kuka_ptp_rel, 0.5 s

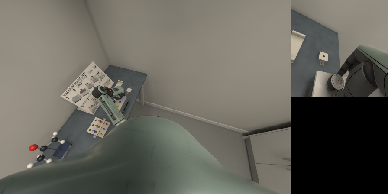R joints -44 17 97 -39 -103 68, 539 276 998, 2 -1 -100, 81 -59 2, 21, tips 15 28 148, 20 81 149, 8 54 76, -13 52 68. Torso joints 784. Base. Camera 98 6 1749, 52 5 -86, 9 -100 0

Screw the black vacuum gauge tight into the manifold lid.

PTP_REL {A1 -0.01, A2 0.08, A3 0.06, A4 -0.03, A5 -0.12, A6 -0.09}
GRIP(22.8)
SET_thumb({thumb_x -7.9, thumb_y -17.7, thumb_z 3.1})
SET_index({index_x -1.8, index_y 15.8, index_z 3.7})
